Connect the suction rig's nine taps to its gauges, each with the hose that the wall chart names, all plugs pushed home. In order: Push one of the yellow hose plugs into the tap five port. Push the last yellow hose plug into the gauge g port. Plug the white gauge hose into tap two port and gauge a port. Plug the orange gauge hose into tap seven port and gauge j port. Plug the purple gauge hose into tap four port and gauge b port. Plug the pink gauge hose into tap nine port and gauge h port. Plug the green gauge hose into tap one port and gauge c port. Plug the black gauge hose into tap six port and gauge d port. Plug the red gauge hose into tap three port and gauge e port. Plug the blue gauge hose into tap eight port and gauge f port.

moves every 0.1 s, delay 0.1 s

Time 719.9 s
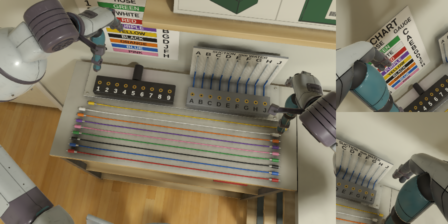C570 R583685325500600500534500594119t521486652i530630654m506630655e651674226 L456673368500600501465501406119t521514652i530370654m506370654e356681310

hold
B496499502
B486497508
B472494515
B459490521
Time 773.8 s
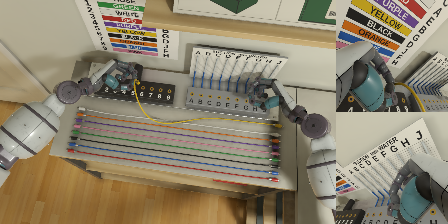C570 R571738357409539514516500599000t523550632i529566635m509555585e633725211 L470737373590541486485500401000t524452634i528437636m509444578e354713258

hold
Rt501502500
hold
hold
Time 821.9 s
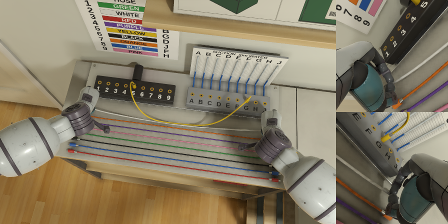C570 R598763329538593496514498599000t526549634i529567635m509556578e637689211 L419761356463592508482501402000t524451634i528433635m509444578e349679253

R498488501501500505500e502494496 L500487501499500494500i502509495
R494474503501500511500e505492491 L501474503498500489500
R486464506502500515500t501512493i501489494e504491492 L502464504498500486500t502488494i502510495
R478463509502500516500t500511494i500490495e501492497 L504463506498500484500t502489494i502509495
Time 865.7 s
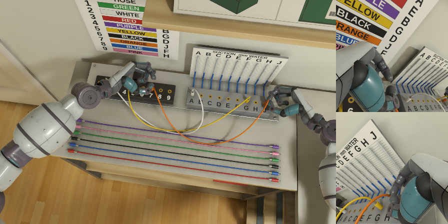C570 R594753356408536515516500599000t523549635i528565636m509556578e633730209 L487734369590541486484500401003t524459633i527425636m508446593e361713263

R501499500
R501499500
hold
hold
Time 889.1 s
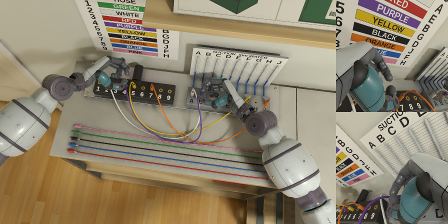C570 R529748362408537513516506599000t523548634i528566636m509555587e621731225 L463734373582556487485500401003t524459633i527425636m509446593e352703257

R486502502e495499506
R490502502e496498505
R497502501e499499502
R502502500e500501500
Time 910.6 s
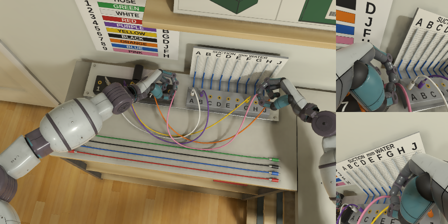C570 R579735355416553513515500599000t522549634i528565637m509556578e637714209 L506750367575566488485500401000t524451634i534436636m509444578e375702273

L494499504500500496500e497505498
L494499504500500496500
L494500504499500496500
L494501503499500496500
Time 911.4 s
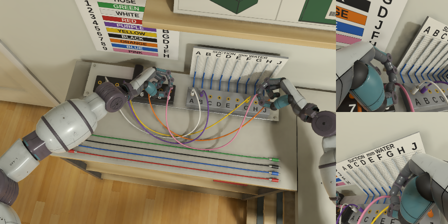C570 R579736355416553513515501599000t522549634i528565637m509556578e637714209 L501750371581557488485500401000t524451634i534436636m509444578e372710270

hold
hold
hold
hold
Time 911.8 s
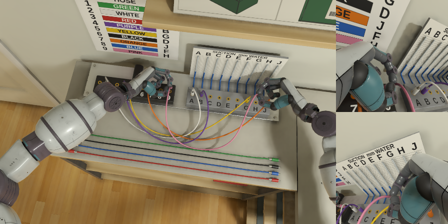C570 R579735355416553513515500599000t522549634i528565637m509556578e637714209 L501750371582557488485500401000t524451634i534436636m509444578e372710271

hold
hold
hold
L500501500
L500503500
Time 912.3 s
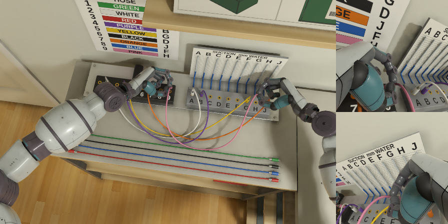C570 R579736355416553513515501599000t522549634i528565637m509556578e637714209 L501750371582557488485500401000t524451634i534436636m509444578e372710271

L500504500
L500503500
L500502500
hold
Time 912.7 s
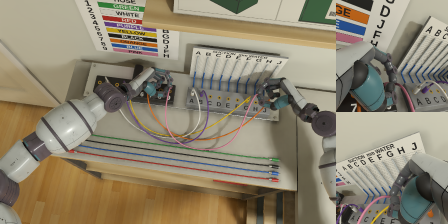C570 R579735355416553513515501599000t522549634i528565637m509556578e637714209 L501751371582557488485500401000t524451634i534436636m509444578e372710270

Lt502486492i496511492
Lt502488493i496510493
Lt502487493
Lt505485492i501514491
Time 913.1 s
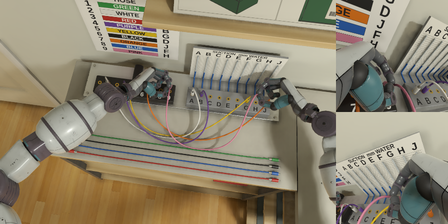C570 R579735355416553513515500599000t522549634i528565637m509556578e637714209 L501751371582557488485501401000t520451634i528435637m509444578e372711270

L501494500t506483490i503516489
L502482499499501499500t507481489i504518487
L504472496t507479487i504520485e498483501
L508467493t506483490i503516489e498476502
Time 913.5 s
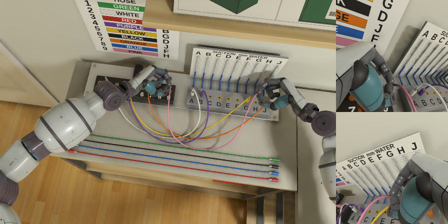C570 R579736356416553513515501599000t522549634i528565637m509556578e637714209 L502744370582556487484500401000t520451634i528435637m509444578e371707271

L510468492t506487493i503513492m500499499
L511476491t506489494i502510493
L508486494m500500501
L504495497t505490495i502509494m500501502
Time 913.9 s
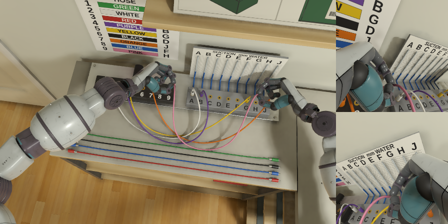C570 R579735355416553513515500599000t522549634i528565637m509556578e637715209 L506734366582556487484500401000t521451634i529435637m509444577e371700271

hold
Li501510493m500500502
Lt505489494m500500501
Li502511493
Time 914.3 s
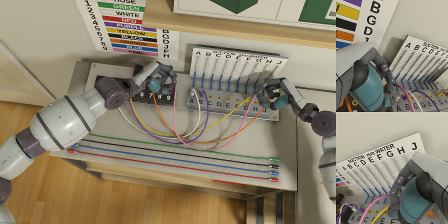C570 R579736356416553513515501599000t522549634i528565637m509556578e637715209 L506733366582556487484500401000t520451634i528435637m509444580e371700271

L500503500500500503500t505488494m500500499
L501509500500500507500
L501512499499500510500
L501514499499500512500
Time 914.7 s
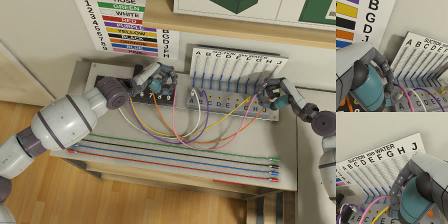C570 R579735355416553513515500599000t522549634i528565637m509556578e637715209 L506736366578561486484499401000t521451634i530435637m509444579e372698272

L500513499500500512500t505486492i501513491
L500514499501500512500i501514491e512483506
L500514499500500513500t506485491i502515490
L500514499500500513500t506485492i503514491
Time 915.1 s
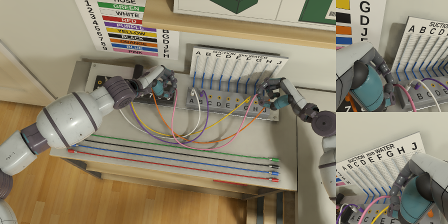C570 R579735356416553513515500599000t522549634i528565637m509556578e637714209 L506744366564575487485496401000t520451634i528435637m509444579e378690274

L501511499500500509500t506487493i503512492m500500501
L501504500500500504500t505489494i502510493m500501502
Lt506489494i503511493m500501503
Lt506488494m500500501
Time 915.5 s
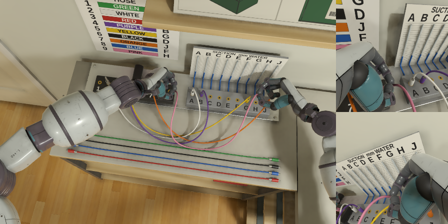C570 R579736356416553513515501599000t522549634i528565637m509556578e637714209 L506747366558580487485494401000t521451634i529435637m509445581e380688275

Lm500499499
L500500500i495509494m500499498
Li494508494
Lm500500499
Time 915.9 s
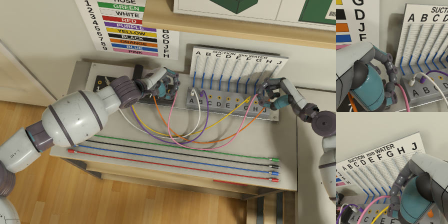C570 R579736355416553513515501599000t522549634i528565637m509556578e637714209 L506747366558580487485495401000t520450634i530435637m509444580e380688275

Li500511492m500500499
hold
L501500500
L501502500
L500505500
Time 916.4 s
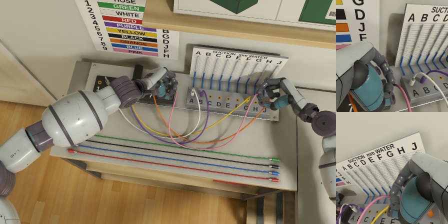C570 R579735355416553513515501599000t522549634i528565636m509556578e637714209 L506747366558580487485495401000t520450634i529435637m509444579e380689275

L499507500
L499506501
L499505501
L498504501
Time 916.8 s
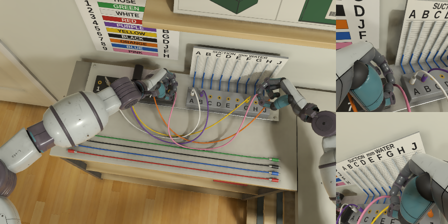C570 R579736356416553513515501599000t522549634i528565636m509556578e637714209 L506749366558580487485495401000t520450634i529435637m509444579e380690276

L498503501
L498503502
hold
hold
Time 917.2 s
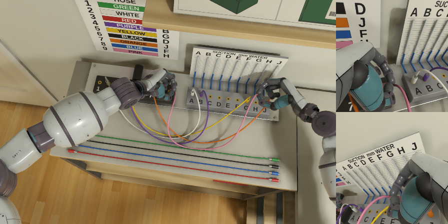C570 R579735355416553513515500599000t522549634i528565636m509556578e637714209 L505751366558580487485495401000t520450634i529435637m509444579e380691276

hold
hold
L498500502500500495500
L496499504500500490500
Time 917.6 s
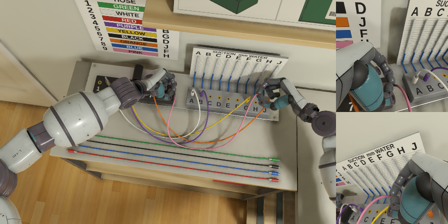C570 R579735355416553513515500599000t522549634i528565636m509556578e637714209 L505750367559580487485495401000t520450634i529435637m509444579e379692275

L493500505500500488500t506488493i501513491
L493500504500500488500t506486492i501515490e488516494
L494501504500499488500t507484490i502517488
L495501505501499488500t508482489i503518487
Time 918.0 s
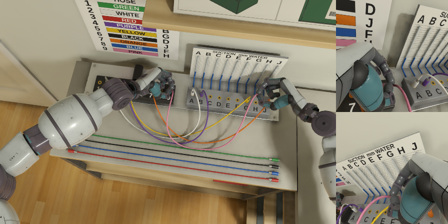C570 R579735356416553513515500599000t522549634i528565636m509556578e637714209 L503750368570571486484497401000t519450634i529435637m509444579e376697273

L495502505501500488500t508480487i503520485
L495503504500500489500t508479487i504521485
L496502503500500493500t508481488i504519486
L499501502500500497500m500500501
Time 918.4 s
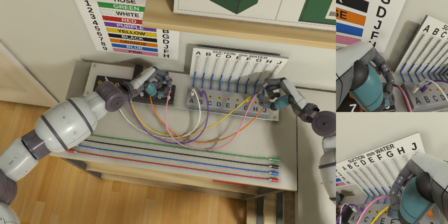C570 R579735355416553513515500599000t522549634i528565636m509556578e637714209 L501750370581557487485500401000t519450634i528435637m509444579e372709271

hold
Lt509480488i505520486
Lt509479487i505520485
Li505521485
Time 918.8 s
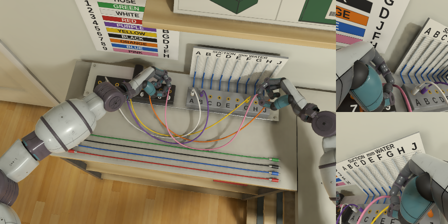C570 R579735355416553513515500599000t522549634i528565636m509556578e637714209 L501749371582556487485500401000t518450634i528435637m509444580e372709271

Li505521484
L500502500t509478486m500500499
L500504500i505522484
L500505500
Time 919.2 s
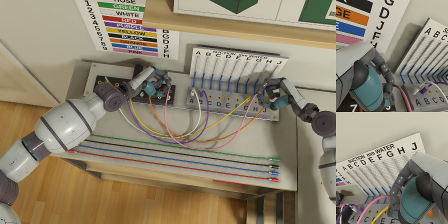C570 R579735355416553513515500599000t522549634i528565636m509556578e637714209 L501750371582556487485500401000t519450634i528435637m509444579e372710271

L500506500
hold
Li505522483
hold
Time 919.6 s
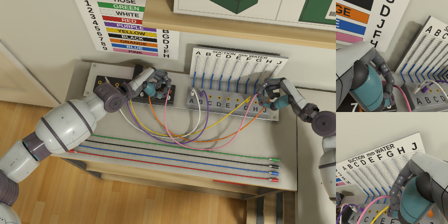C570 R579735355416553513515501599000t522549634i528565636m509556578e637714209 L501751371582556487485500401000t519450634i528435637m509444579e372710271

hold
hold
L501489499
L502476498
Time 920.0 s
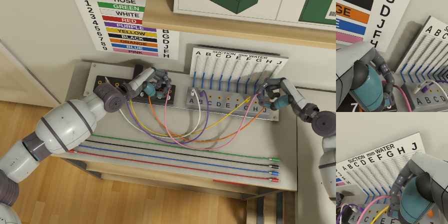C570 R579735355416553513515500599000t522549634i528565636m509556578e637714209 L501751371582556487485500401000t518450634i528435637m509444579e372709271

L505466496t509479487i505520485e497478500
L507465492499500499500t508483490i504517488m500500499e497475500
L508471490t507487493i503513491m500499498
L508480491m500500499
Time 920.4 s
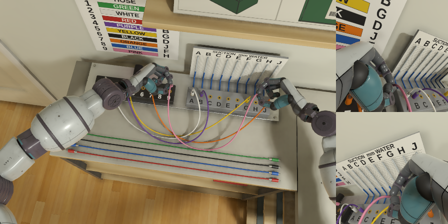C570 R579735355416553513515500599000t522549634i528565636m509556578e637714209 L503737368582555487485500401000t518450634i528435637m509444578e370700271

L505490495
L501496499500500500500i503513491m500500501
hold
L500500500
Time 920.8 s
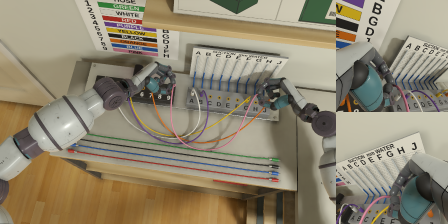C570 R579736356416553513515501599000t522549634i528565636m509556578e637714209 L505733366582555487485500401000t518450634i528435637m509444578e370698271

hold
hold
L500501500500500501500
L501506499500500506500
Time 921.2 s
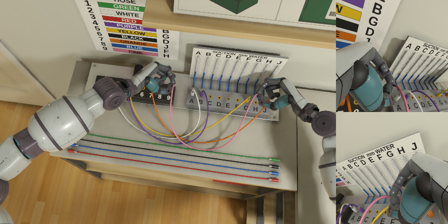C570 R579736355416553513515501599000t522549634i528565636m509556578e637714209 L505733366582556487485500401000t518450634i528435637m509444578e370698271

L502510499500500512500
L503512499501500515500i503514490
L503513499501501515500t508484491i504516489e514479507
L502514499500501515500t508482489i504517487
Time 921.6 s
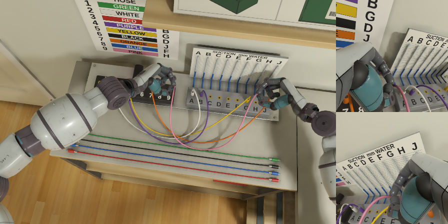C570 R579736355416553513515501599000t522549634i528565636m509556578e637714209 L505738366571569488485498401000t519450634i528435637m509444578e375691273

L502513499500500515500t508480488i504519486
L501515499501500515500t509478486i505521484
L502513499501500514500t509477486i505522483
L501508499500500509500
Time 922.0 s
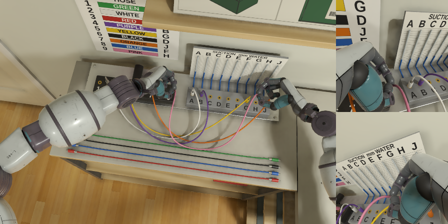C570 R579736355416553513515501599000t522549634i528565636m509556578e637714209 L505745365555582488485496401000t518450634i528435637m509444578e381685276

L501502500500500504500
hold
hold
hold
